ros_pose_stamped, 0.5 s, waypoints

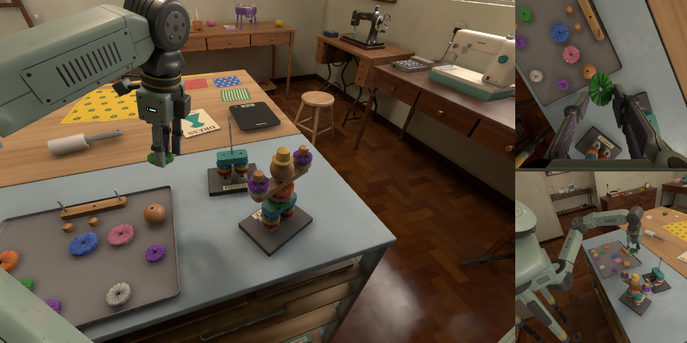R 696 -71 1037, 12 16 -98, 80 -60 0, 39. Base. Camera 231 -40 1338, 67 -37 -64, -48 -88 0
pose: {position: {x: 0.6960, y: -0.0713, z: 1.0368}, orientation: {x: -0.890, y: -0.444, z: -0.089, w: 0.047}}
gripper: {position: 0.0392}
base: {forward: 0.0000, left: 0.0000, turn_left: 0.000}

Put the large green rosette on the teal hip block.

pose: {position: {x: 0.7003, y: -0.2414, z: 1.1010}, orientation: {x: -0.902, y: -0.419, z: -0.093, w: 0.042}}
gripper: {position: 0.0352}
